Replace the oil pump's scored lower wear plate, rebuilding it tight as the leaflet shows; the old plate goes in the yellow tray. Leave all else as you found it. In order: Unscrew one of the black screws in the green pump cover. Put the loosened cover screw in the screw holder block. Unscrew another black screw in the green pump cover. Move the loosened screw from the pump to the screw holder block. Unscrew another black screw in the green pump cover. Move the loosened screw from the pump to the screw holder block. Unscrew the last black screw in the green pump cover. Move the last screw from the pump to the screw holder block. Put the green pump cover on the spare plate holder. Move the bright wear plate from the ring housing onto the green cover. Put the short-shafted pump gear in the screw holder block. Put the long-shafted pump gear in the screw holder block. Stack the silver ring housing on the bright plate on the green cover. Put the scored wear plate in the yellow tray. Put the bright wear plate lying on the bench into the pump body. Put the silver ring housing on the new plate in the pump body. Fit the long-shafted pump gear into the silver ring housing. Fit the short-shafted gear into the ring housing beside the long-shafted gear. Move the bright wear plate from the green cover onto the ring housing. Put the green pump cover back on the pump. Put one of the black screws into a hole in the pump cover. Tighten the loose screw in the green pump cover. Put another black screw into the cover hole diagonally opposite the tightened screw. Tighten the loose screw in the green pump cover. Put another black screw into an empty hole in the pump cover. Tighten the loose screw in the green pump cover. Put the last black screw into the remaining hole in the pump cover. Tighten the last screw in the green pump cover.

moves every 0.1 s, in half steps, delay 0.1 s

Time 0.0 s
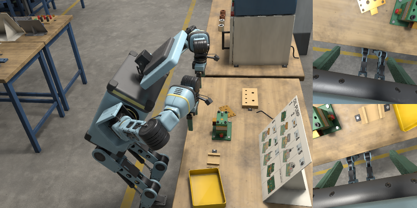C536 R516754552500600501472501404110e474713488 L537752633500600500472500404110e533715708

hold
R500498500
R500494500e510514497 L500502500
R500488500e516520497 Le500494502
R500486500e516514499 Le500490502
R500480500e514506499 Le500488502
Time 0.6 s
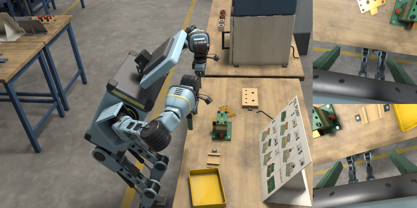C536 R516752552500600501472501404110e476715488 L537752633500600500472500404110e533714708

R500474500e512500501 Le500486504
R500472500e510496501 Le498482504
R500468500e508490504 L500504500e498480504
R500464502e506484504 Le498478504
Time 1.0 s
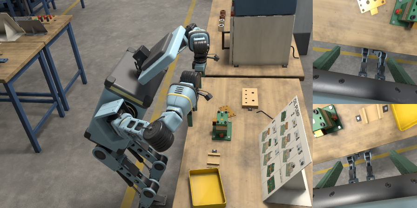C536 R516746552500600501472501404110e479715488 L537752633500600500472500404110e533710709

R498460502500500498500e506480506 Le498476504
R500458500e504478506 Le498472504
R500458500e502474506 Le496470502
R500456500e500470508 L502502500e496470502
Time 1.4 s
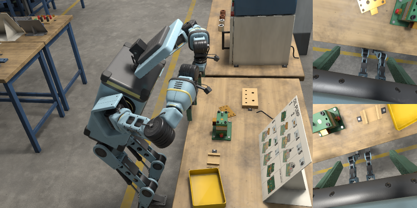C536 R516738552501600501472501404110e480711489 L537752633500600500472500404110e532706709

R500456500e498468508 Le494470502
R498456500e498470508 Le494472500
R498458500e501476510 Le496476500
R500458500e497470510 Le492472500
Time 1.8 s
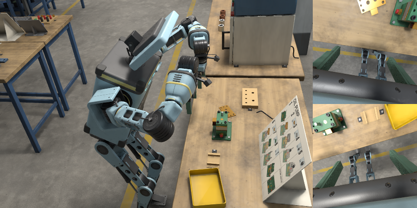C536 R516727552501600501472501404110e479703491 L537752633500600500472500404110e531698710

R500462500e493470510 L500498500e492470498
R500468500e491472511 Le490470499
R500468500e485468511 Le486462497
R500478500e485472511 L500500500e486468495
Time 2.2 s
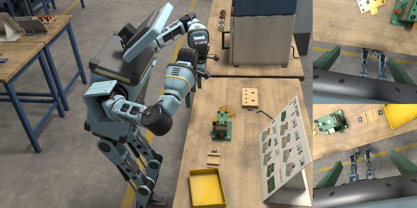C536 R516719552501600501472501404110e478698493 L537752633500600500472500404110e529692710

R500480500e489480511 Le488476497
R500486500e495490508 L500500500e490484499
R502490500e498496508 Le492488498
R502492500500500502500e500500506 L500496500
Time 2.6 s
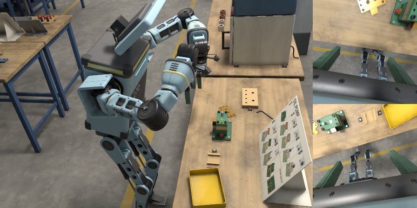C536 R516715552501600501472501404110e475694495 L537752633500600500472500404110e526686708

R502498498e502504504
hold
R500498500
hold
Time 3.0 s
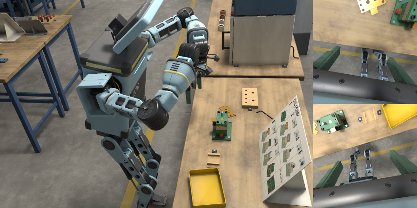C536 R517715552500600501472501404110e476694496 L537752633500600500472500404110e526686708

hold
hold
B501497497
B504492492
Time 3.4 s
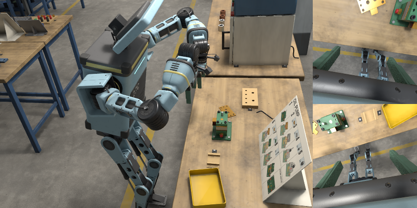C536 R516714551500600501472501404110e475694495 L537752633500600500471500404110e526686708

B507485486
B510479480
B512474474
B514470470
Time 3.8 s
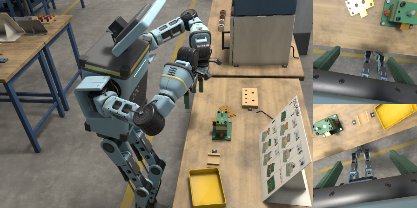C536 R514714537500600501466501406110e469694483 L539752617500600500466500406110e533686693

B515467468
B516466467
B516466466
B515466467
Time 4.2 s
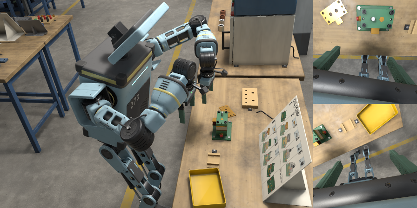C536 R508714512500600501457501410110e458694464 L541752589500600500456500410110e542686666

B514468469
B513472472
B511476476
B509481481
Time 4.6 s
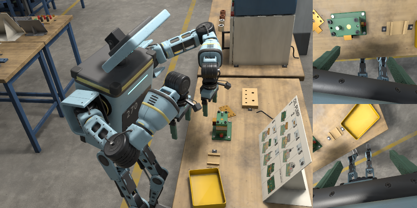C536 R501714494500600501450501413110e449694451 L540752568500600500450500414110e547686646

B506487487
B503493493
hold
hold
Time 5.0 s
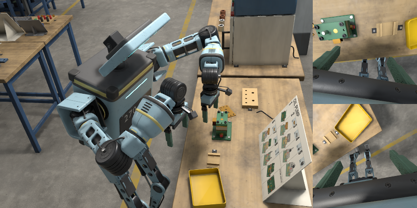C536 R497714486500600501447501415110e443694444 L539752558500600500447500415110e549686635

hold
hold
hold
hold
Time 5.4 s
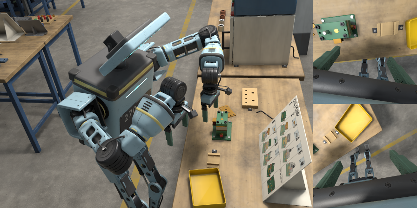C536 R497714486500600501447501415110e443694444 L539752559500600500447500415110e549686635

hold
hold
R483504485e475494487 L507490514500520500460
R464508470e446486475 L512484527500544500460
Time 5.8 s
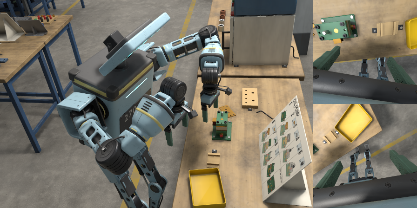C536 R497714486500600501447501415110e443694444 L539751559500600500445500417110e549686635

R447510457e424482471 L512490533500568500460
R439512450e410480469 L514502533500588500460
R437516446e404482474 L514512531500596500460
R437518446e405486480 L514516531500598500460
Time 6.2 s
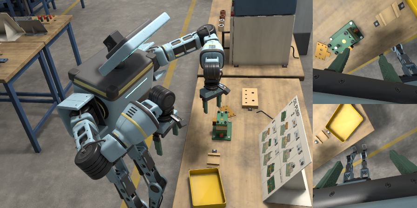C536 R484718475500600501447501415110e422690436 L543751568500600500406500467054e548689644

R437512448e405486488 L516510529500598500466
R435514448e411500491 L514512529500598500500
R437514446e415514493 L512512529500600500500
R437516446 L512516531500600500500
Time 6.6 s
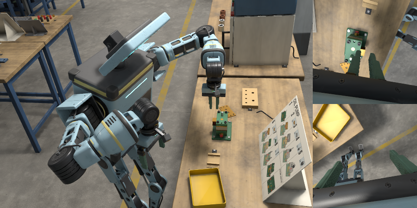C536 R471721464501600501447501415110e406689434 L545753573500600500405500531020e546691649

R439512448 L514512529500598498500e490510531
R443512453 L514512529500598500500e490508529
R454512463 L514512529500598500500e490510529
R468510472500500502500 L514516531500598500500e490514529
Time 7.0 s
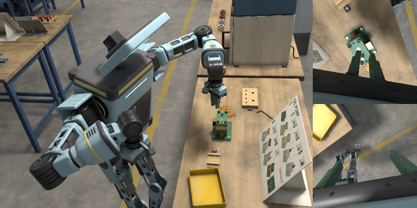C536 R459724453501600501447501415110e389694434 L548756580500600500452500588020e544694656

R485502485 L514512529500598500500e488510531
R496500496 L514512529500598500500e488512527
L514512529498598500500e486510529
L514516529500598500500
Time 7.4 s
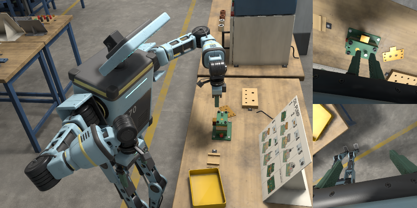C536 R456724451501600501447501415110e384695435 L551759587500600500524500597020e542697662

R500500500 L514518529500600500500
L514522529500594500500
L511528523498568500500
L507530518498542500500
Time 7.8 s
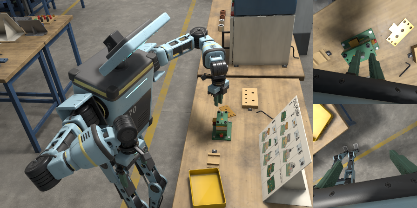C536 R456724451500600501447501415110e385696435 L554764594500600500584500555020e538701668

L505520510500520500500
hold
hold
hold
L500516500500500498500
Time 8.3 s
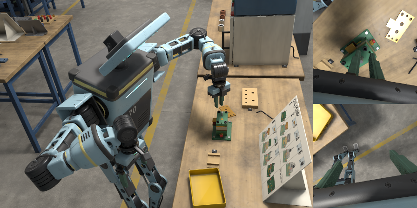C536 R456724450500600501447501415110e385696435 L555767595499600500588500547020e538702669

L500532500
L500538500e504504496
L502538500500500498500
L502530500
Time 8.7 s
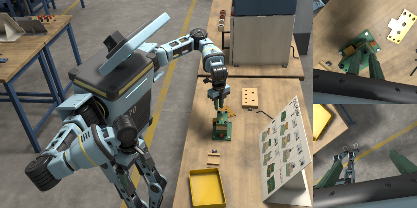C536 R456725451500600501447501415110e385696434 L555774595500600500588499547020e539703668

L500522500
L500512500
hold
hold
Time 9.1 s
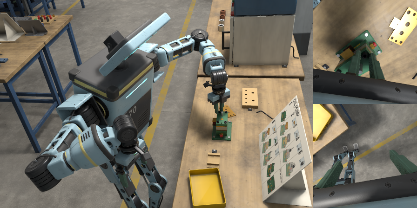C536 R456724451500600501447501415110e385696434 L555778595501600500588499547020e539704668

hold
L500500500500488500480
L500500500500470500500
L500500500500436500500
L502500500500404500500
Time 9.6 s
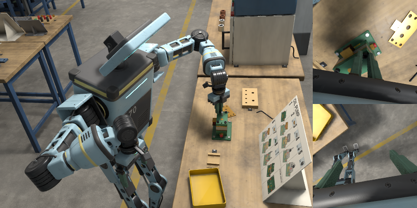C536 R456724451500600501447501415110e385696434 L555778595501600500583499556012e539705668

L500500500500390500500e500498500
L500500500500388500500
L500500500500388500500
L500500500500388500500
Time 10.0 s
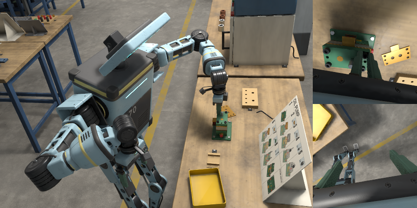C536 R456724451500600501447501415110e385695435 L555778595501600500519499598012e539705668

L500500500500388498500e500498500
L500500500500388498500
L500500500498388500500
L500500500498388500500
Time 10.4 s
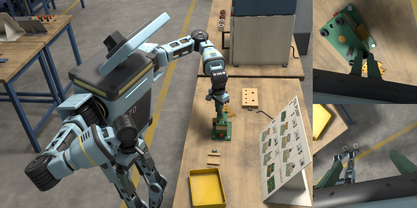C536 R456724451500600501447501415110e385695435 L555778595501600501431500572012e539706668

L500500500498388500500e500498500
L500500500500388500500
L502500500500386500500
L502500500500386500500
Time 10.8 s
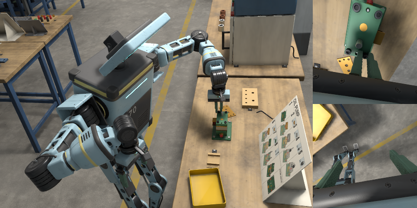C536 R456725451500600501447501415110e385696434 L555778595501600500400501506012e539706668

L502500500500388500500e500498500
L502500500498388500500
L502500500498388498500
L502500500500388498500
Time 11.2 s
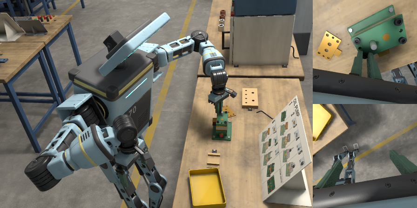C536 R456724451501600501447501415110e384695435 L555777595501600500430501429012e539706668

L502500500500388500500e502498498
L502500500500386500500
L502500500500386500500
L502500500498388500500
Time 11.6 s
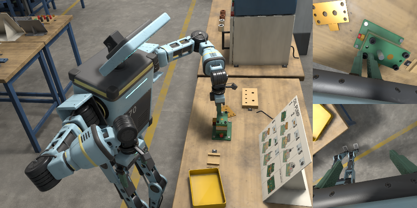C536 R456725450500600501447501415110e385696434 L555777595501600501508501400012e539706668

L502500500498388498500e498498500
L502500500500388498500
L502500500500390500500
L502500500500426500500
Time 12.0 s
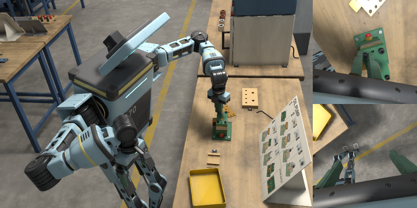C536 R456724451501600501447501415110e384695435 L555777595501600500586499449012e538707668

L502500500500470500500
hold
hold
L502500500500514500510
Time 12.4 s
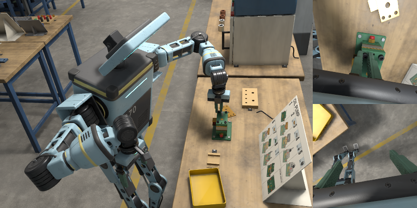C536 R456724451500600501447501415110e384695435 L555777595501600500596499471012e539707668

L502500500500530500507
L500500500500564500500e500494502
L498500500500596500500
L498500500500610500500
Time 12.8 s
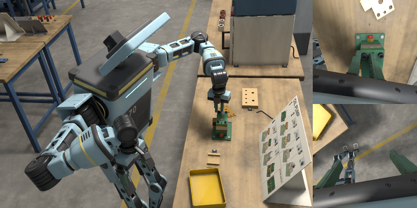C536 R456724451500600501447501415110e385695435 L555777595501600500585499447019e539707668

L500500500500612500500
L500500500500612500500e502494496
L500500500502612500500
L500500500502614500500
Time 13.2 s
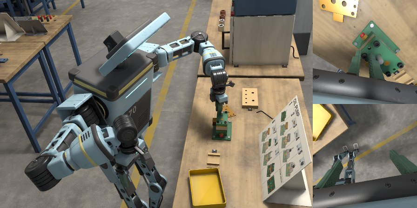C536 R456724451500600501447501415110e385696435 L555777595501600500517500402019e539706668

L500500500500614500500
L500500500500612500500e500494500
L500500500500612500500
L500500500500612500500
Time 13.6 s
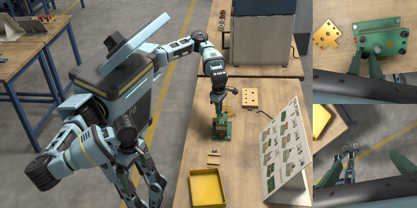C536 R456724451500600501447501415110e385696435 L555777595501600500437501422019e539706668

L500502502502612500500
L500500500502612500500e502494498
L500498500500612500500
L500498500500612500500
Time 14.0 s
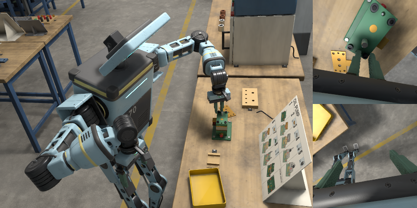C536 R456724451500600501447501415110e385696435 L555777595501600500400501497019e539706668

L500500500500612500500
L500500500502614500500e502494498
L500502500502612500500
L500500500500612500500
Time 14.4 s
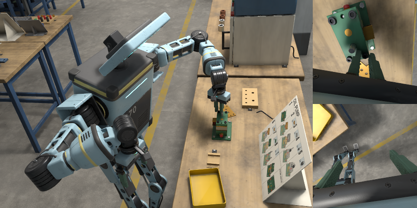C536 R456724451500600501447501415110e385695435 L555777595501600500432500573019e539705668

L500500500500612500500
L500500500500612500500e500494500
L500500500500612500500
L502498500500612500500
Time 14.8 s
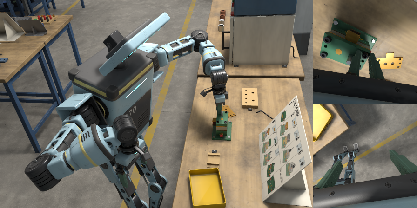C536 R456724451500600501447501415110e384695435 L555777595501600500521499598019e539704668

L500500500500612500500
L500500500500610500500e500496500
L500500500500576500500
L500500500500530500500
